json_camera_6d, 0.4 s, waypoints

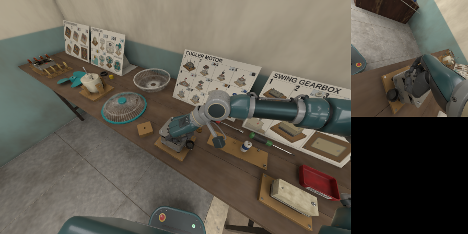R 13 94 495, -3 55 83, -99 7 -8, 6, tips 17 32 106, 19 62 108, 6 44 68, -10 42 60, -22 41 55. Base. Camera 556, 0 -65 -76
{"arm": {"position": [0.013, 0.094, 0.495], "rotation": [0.107, 0.830, -0.548, -0.994, 0.073, -0.084], "gripper": 0.006, "thumb": [0.017, 0.032, 0.106], "index": [0.019, 0.062, 0.108], "middle": [0.006, 0.044, 0.068], "ring": [-0.010, 0.042, 0.060], "little": [-0.022, 0.041, 0.055]}, "base": [0.000, 0.000, 0.000]}

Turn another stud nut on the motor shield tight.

{"arm": {"position": [0.012, 0.095, 0.494], "rotation": [0.808, 0.502, -0.308, -0.588, 0.660, -0.467], "gripper": 0.006, "thumb": [0.018, 0.032, 0.106], "index": [0.018, 0.063, 0.108], "middle": [0.006, 0.043, 0.074], "ring": [-0.010, 0.042, 0.063], "little": [-0.022, 0.041, 0.058]}, "base": [0.000, 0.000, 0.000]}
